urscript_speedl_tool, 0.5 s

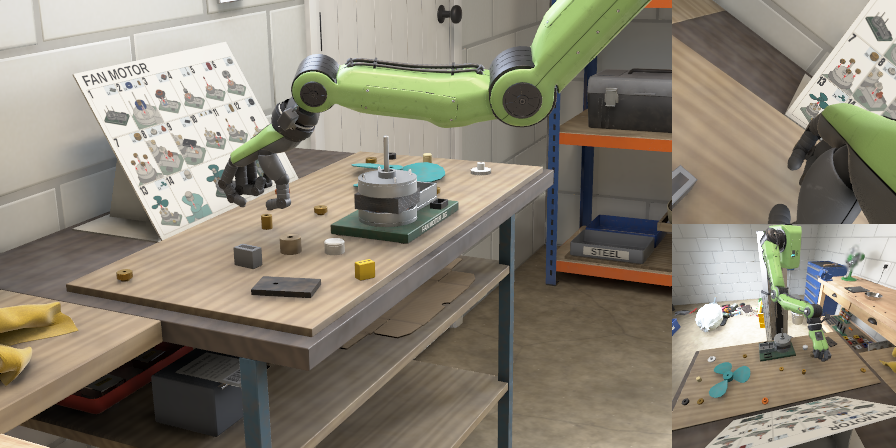R -135 421 1484, 0 100 0, -88 0 47, 22, tips 16 21 106, 17 72 107, 6 44 74, -10 40 66. Base. Camera 491, -1 29 96, 100 4 0

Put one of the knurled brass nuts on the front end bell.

speedl(in_tool([-0.003, 0.000, 0.002, 0.00, 0.00, 0.00]), a=5)
rq_move(198)
set_thumb([0.000, 0.000, 0.000])
set_index([0.000, 0.000, 0.000])
set_middle([0.000, 0.000, 0.000])
set_ring([0.000, 0.000, 0.000])
set_base([0.014, -0.001, -0.208])
